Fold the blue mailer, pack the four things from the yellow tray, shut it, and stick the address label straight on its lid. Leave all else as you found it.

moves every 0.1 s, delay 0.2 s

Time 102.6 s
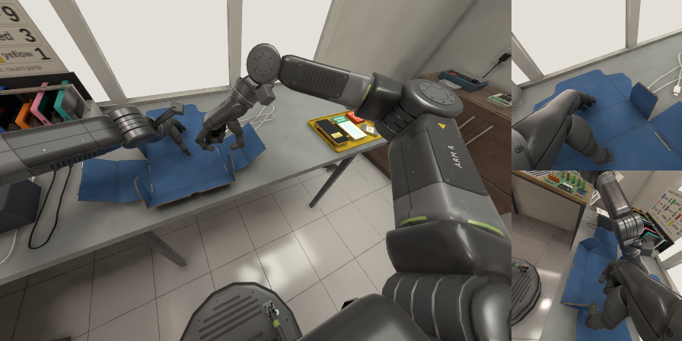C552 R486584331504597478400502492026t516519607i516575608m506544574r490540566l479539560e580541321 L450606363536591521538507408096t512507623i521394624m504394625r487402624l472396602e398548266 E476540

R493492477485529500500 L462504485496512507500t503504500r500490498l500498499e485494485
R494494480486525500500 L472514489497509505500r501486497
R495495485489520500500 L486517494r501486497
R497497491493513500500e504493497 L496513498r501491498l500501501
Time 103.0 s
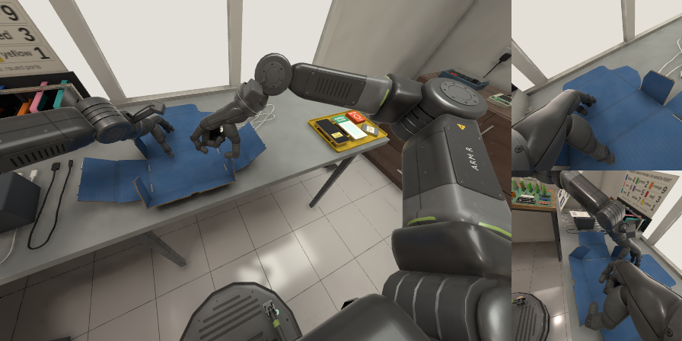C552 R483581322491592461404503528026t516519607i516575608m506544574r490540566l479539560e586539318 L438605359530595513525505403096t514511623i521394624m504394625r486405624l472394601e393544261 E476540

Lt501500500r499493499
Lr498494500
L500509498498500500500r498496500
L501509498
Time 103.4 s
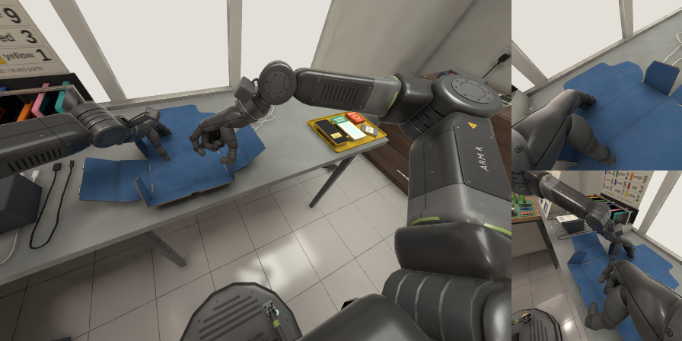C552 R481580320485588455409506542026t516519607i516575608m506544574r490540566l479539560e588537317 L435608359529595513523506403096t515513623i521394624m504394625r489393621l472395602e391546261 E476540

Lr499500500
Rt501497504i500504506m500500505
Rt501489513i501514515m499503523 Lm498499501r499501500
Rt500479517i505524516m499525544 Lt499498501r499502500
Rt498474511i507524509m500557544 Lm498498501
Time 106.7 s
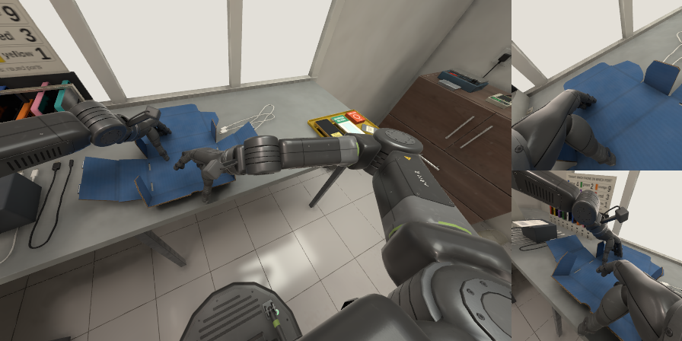C552 R467599316452586484435477572096t515488623i524606624m506606625r490540566l479539560e584566319 L436607359528595512523506403096t515513623i521394624m503392625r489394622l472395602e392545261 E476540

R490491522496500499500 L500509498t498493502r498501501
R489492523487499492500t498503501 Lt499493502
R489496523483499489500 Lt498494501
R489501523482499488500t495507502 Lt498496500m501504501r498502501
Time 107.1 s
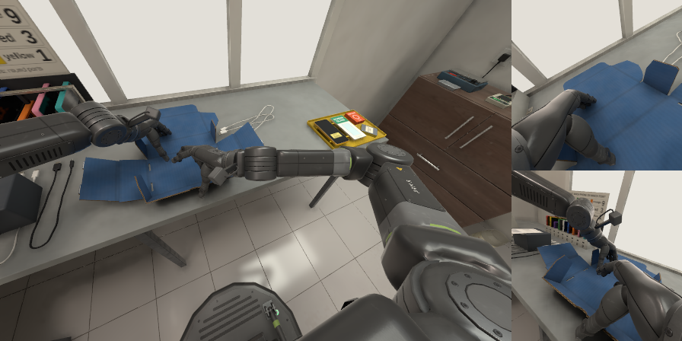C552 R463599323445583488437468571096t518483621i524606624m506606625r490540566l479539560e584574317 L435607359528595512523506403096t515512623i521394624m503391625r488393621l472395602e391546261 E476540

R489504523481499488500t495510503
R492507518481500488500t494511503 Lm501505501
R496509510481500487500t494510503
R499511503482500487500t495509502 Lm500505501
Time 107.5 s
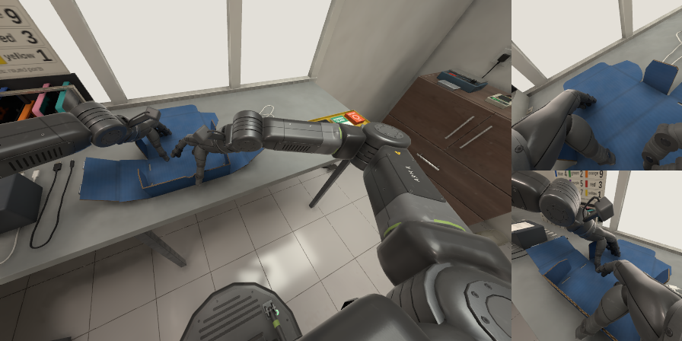C552 R460599330457584467434495575096t517484622i524606624m506606625r490540566l479539560e577564322 L435608359528595512523505403096t515512622i521394624m504391625r488392621l472395602e391546261 E476540

R501511500483500487500t495508502e482494505 Lt498496501m500505501
R501510499485500489500t495509502e484495504 Lt498496501
R502508499488499490500t495509502 Lr497503501
R501506499492499493500t495510502
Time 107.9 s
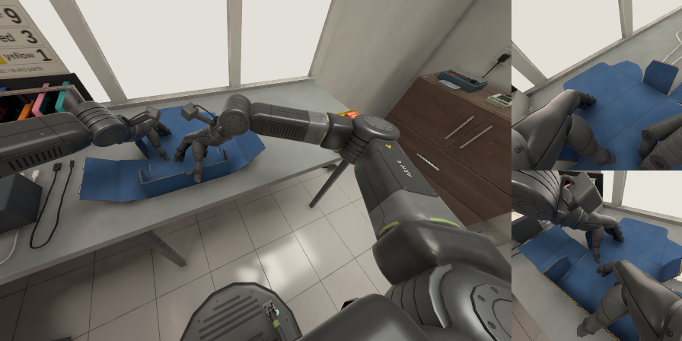C552 R460601330469580448436523573096t516486622i524606624m506606625r490540566l479539560e570561324 L435607359528595512522506403096t515512622i521394624m504393625r488393622l472395602e391546261 E476540

R501505499496499496500
Rm498499501 Lm500504500
Lr498502500
Rm497498502
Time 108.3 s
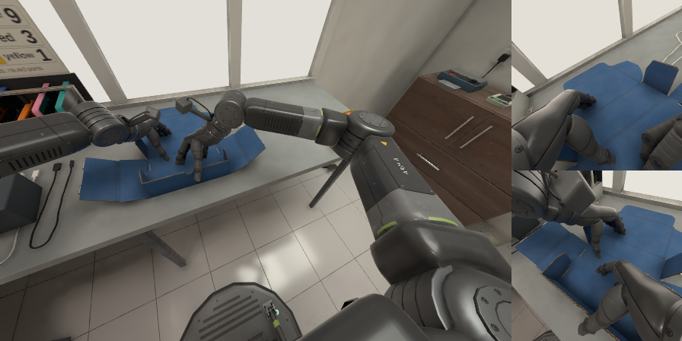C552 R461602330474577442438533571096t515489623i524606624m508608624r490540566l479539560e566560325 L435607359528595512522506403096t515512622i521394624m504394626r487393622l472395602e391546261 E476540

Rt496506501
Rt496505500m496497502
Rt496504500 L497503497498497498500m499502501r498503501
L489489494495493494500
Rt495503500m496497502 L479475489492488490500m499502501
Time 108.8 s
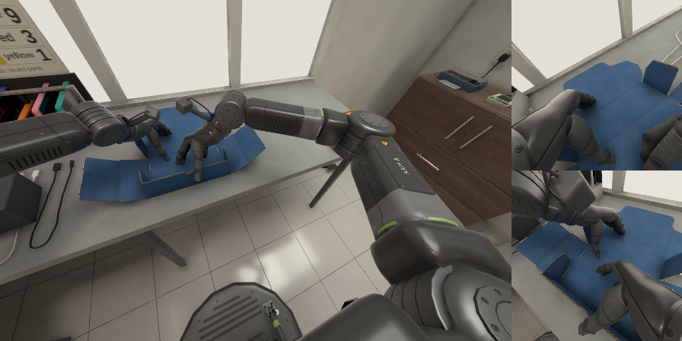C552 R461602330474578443438532572096t514489623i524606624m508607625r490540566l479539560e566560325 L435607359529595512522505403096t515511623i521394624m505395625r487393621l472395602e391546261 E476540

L470466484489484485500t501502500m499500500
Rt496503500m495498502 L471470479487483484500t501504500m500498500r501499500e486487481
Rt498503500 L482483476485487486500m500497500r502498500e490491486
Rt499501500 L496494478487493490500t501502500e495495493
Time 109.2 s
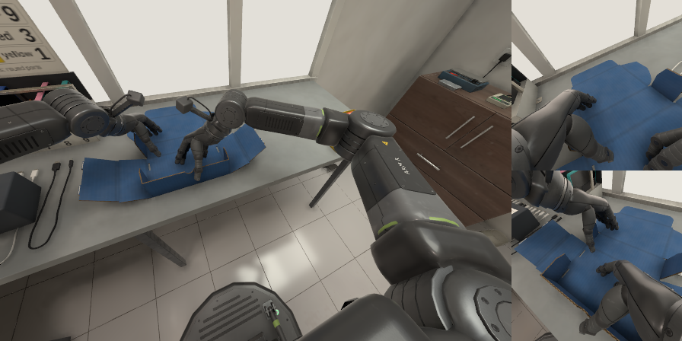C552 R461602330473578443438532572096t513491623i524606624m507606625r490540566l479539560e567559324 L430600355537592508534494406096t514508623i521394624m504397626r485395622l471395602e388543256 E476540

L503500485491498494500
Rt500501500m496498501 L503498491494500496500m500500499
L503491493490500496500
L504483492486500494500
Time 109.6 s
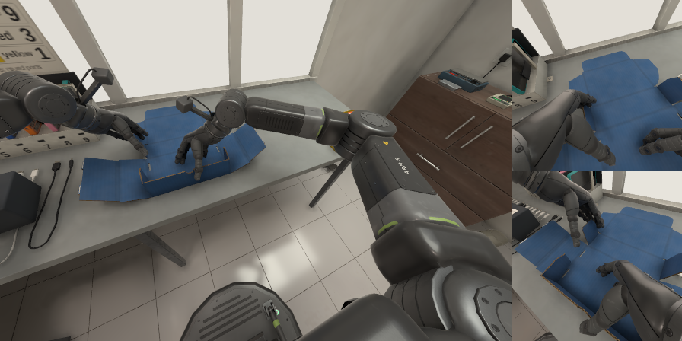C552 R461601330473578443438532572096t513491622i524606624m507606626r490540566l479539560e567559324 L426596348550587499543474414096t515512623i521394624m504393626r487393622l471395602e385540252 E476540

Rt500501500 L507478491482501493500
Rm495499500 L508478489480502493500r501501500
L510480488479503493500m499503501
L511485485482503494500r503504500
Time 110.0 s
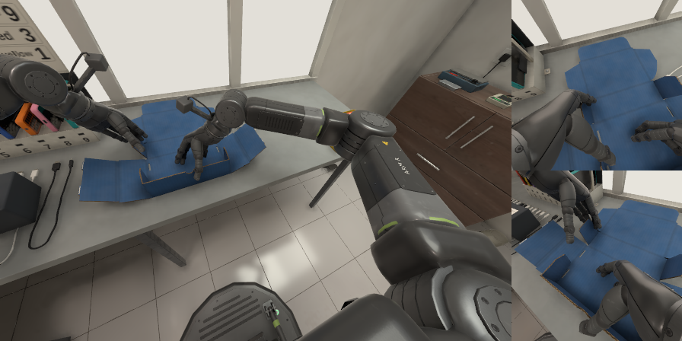C552 R461601330474577443438532571096t514491622i524606624m507605626r490540566l479539560e567559324 L427591344555582485541458419096t515512623i521394624m505392624r486392621l471395602e388539255 E476540

Rt500501500 L513493482489503498500m498504501r503505501e506493504
Rm495501500 L514500478497502503500r504507502
Rm495502500 L516506476504502507500m496505502r504508503
Rt501502501m495503500 L516511476508503509500r505510503
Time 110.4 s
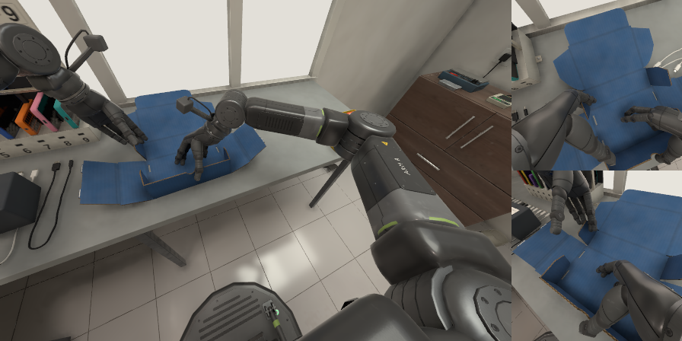C552 R461602329474577442437532571096t514490622i524606624m507604625r490540566l479539560e567559324 L430585339559573466535439429096t515512623i521394624m507392624r485388619l471395602e393537260 E476540

Rm495504500 L517515477509504511500r505511503
L516519478508504512500m495503501r506511503
Rm495505500 L516521479507504512500r506511503
L513521482506503510500m494502500r506512503
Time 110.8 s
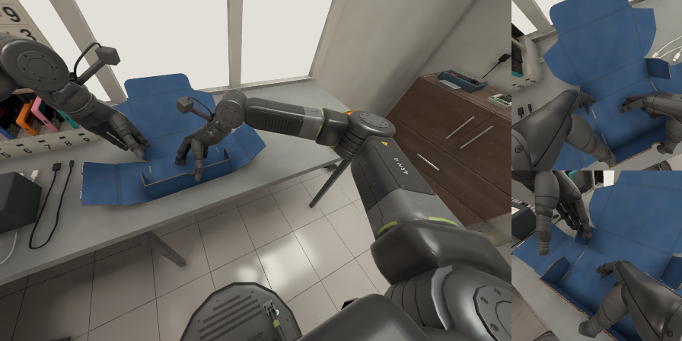C552 R461602330474577442437532571096t515489622i524606624m506604625r490540566l479539560e567560325 L435587332548583471539450422096t515512623i521394624m507394626r485389620l471395602e388533254 E476540

Rm495505500 L510517487504502506500r507511503
Rt501502500m495506500 Lm494500500r507512503
Lm494499499
L502507497r508512503
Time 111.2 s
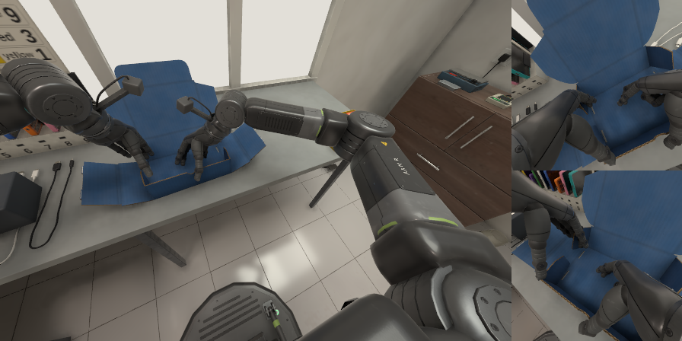C552 R461602330474577442437532571096t515490622i524606624m506604625r490540566l479539560e566560325 L438592326533592479542466416096t515512623i521394624m505396626r485391621l471395602e386530251 E476540

Rm495507500 L502507497498500497500m494498499r508512503
Lr509513503
Rm494508499 Lm494497499
Lr509514503
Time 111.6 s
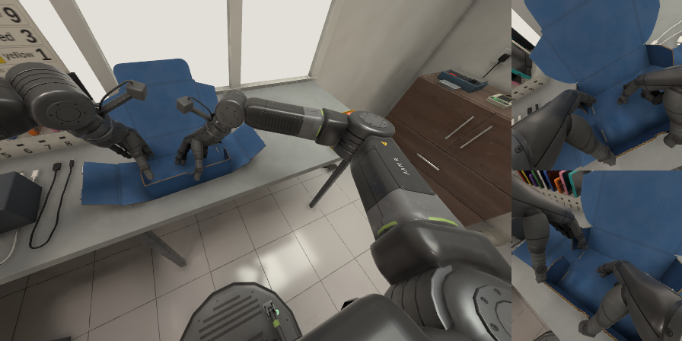C552 R461602330474577442437532571096t516491622i524606624m506604626r490540566l479539560e566560325 L438593326532593480543467416096t515512623i521394624m504396626r485391621l471395602e386530251 E476540

Rm494509499 Lm494497499
Lr510514503
Rm494510499 Lr510515503
Lm494497499
Rm494511498 Lr511516503
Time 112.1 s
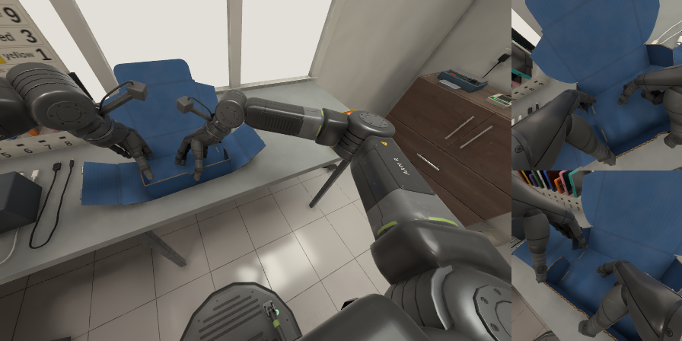C552 R461602330474577442437532571096t516491622i524606624m506604626r490540566l479539560e566560325 L438593326531593480543467416096t515512623i521394624m504395625r485391621l471395602e386530251 E476540

Rt500501501
hold
Rm495512498 Lr511517503
hold
Lr512517503
Rm495513497 Lm493497499r512518503
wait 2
Lr512519503
Rm495513497
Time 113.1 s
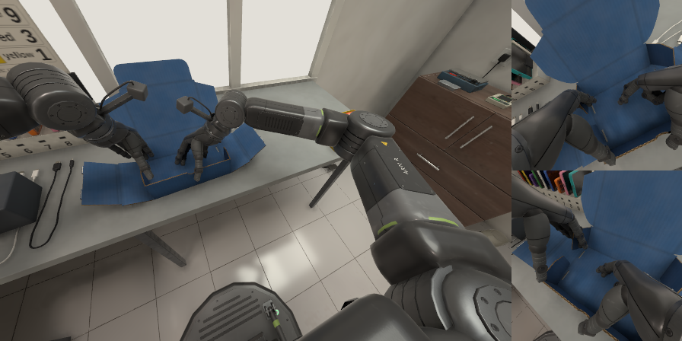C552 R461602330474577442437532571096t516490622i524606624m506605625r490540566l479539560e566560325 L438593326531593479543467416096t515512623i521394624m505394625r486392621l471395602e386530251 E476540

Lr512520503
Lm492497499
Rm495514498 Lr513520503
Lr513521503
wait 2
Lr513522503
Rm495515497 Lm491498499
Rt499502500
hold
Lr513523502
Lr514523502
Lm491498499
Rm495515496
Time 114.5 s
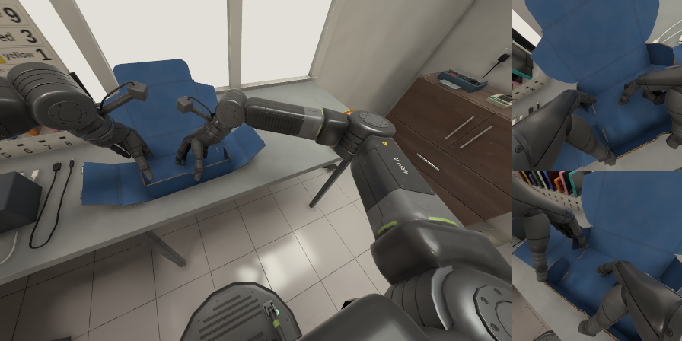C552 R461602330474577442437532571096t515491622i524606624m506605626r490540566l479539560e566560325 L437593326530593479543467416096t515512623i521394624m505394625r486392621l471395602e386530251 E476540

Rt501501500 Lr514523502
hold
Lm490498499r514524502
hold
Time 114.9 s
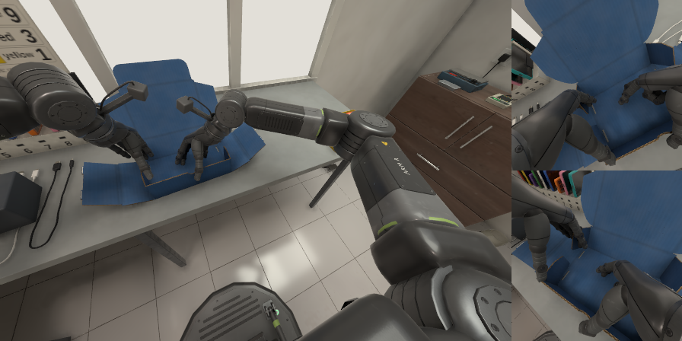C552 R461602330474577442437532571096t515491622i524606624m506606625r490540566l479539560e567560325 L437593326530593479543467416096t515512623i521394624m505394626r486392621l471395602e386530251 E476540

Rt500501501 L503504499
L499499504498498494500
L495493509499495492500m490498498e500502501
L492488514500494491500e499501499
L491484516502494492500r515522502e499499498
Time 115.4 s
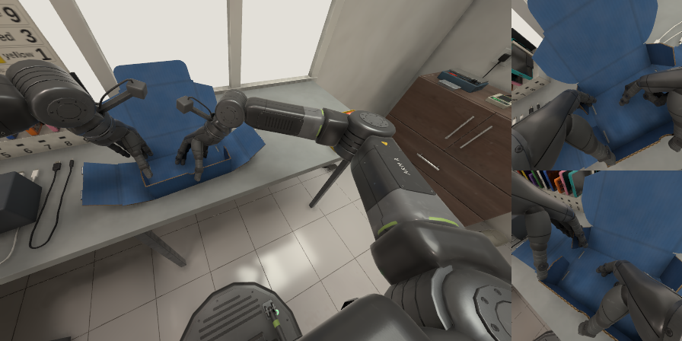C552 R461602330474577442437532571096t515489622i524606624m506607625r490540566l479539560e567560325 L437592327531593479544466417096t515512623i521394624m504394626r486394622l471395602e387530252 E476540

Rm496512498 L489480519507495493500m490496498r515519501
Rt502503501m496509499 L487477522512495494500r515512500
Rt503503501m495507500 L483481526517495494500r516509500
Rm494504501 L482486529520495495500r517504499
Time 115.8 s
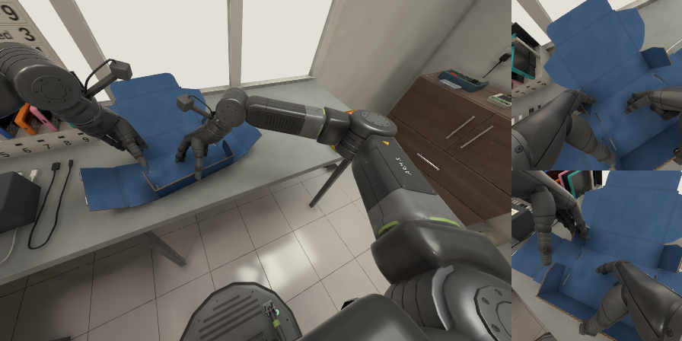C552 R461601330473578443438531572096t514490623i524606624m507613623r490540566l479539560e567559324 L433589332539590481546463419096t515512623i521394624m504394625r486406624l471395602e387529251 E476540

Rm494499502 L484494524518496496500m489497499r517500498
Rm494494503 L489497516513497498500r515496497
Rm494489504 Lm488499499r514493497
Rm494485505 Lm488501499r514492497
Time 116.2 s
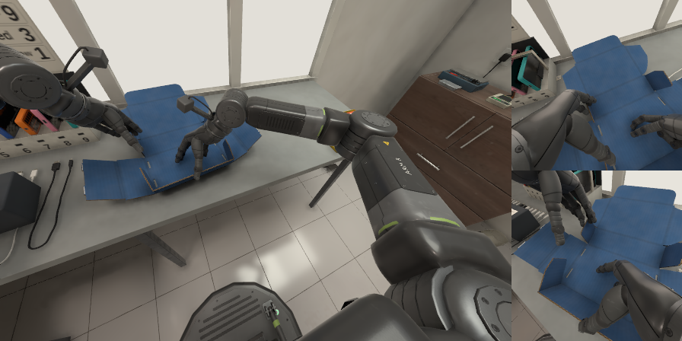C552 R461601330473578443438531572096t516492623i524606624m507622621r490540566l479539560e568559324 L428586342545589499547475416096t515512623i521394624m505391625r491410625l471395602e384533249 E476540

Rm494482505 L500502499m501503501r501491498
Rm494479505 Lm506504501r495490498
Rm494480504 Lm507505502r494491498
Rm495482503 Lr494491498
